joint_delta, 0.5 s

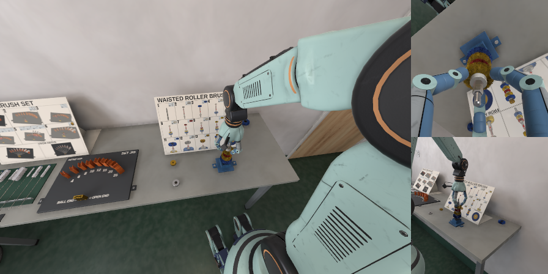R joints 5 -2 122 1 50 -21, 339 -29 151, -1 0 -100, 96 28 -1, 35, tips 0 -26 147, 22 12 147, -22 13 147. Torso joints 189. Base. Camera 49 183 634, 60 -22 -77, -35 -94 0

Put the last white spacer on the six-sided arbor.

R501478478500545500541t500481500i516509500m479512499
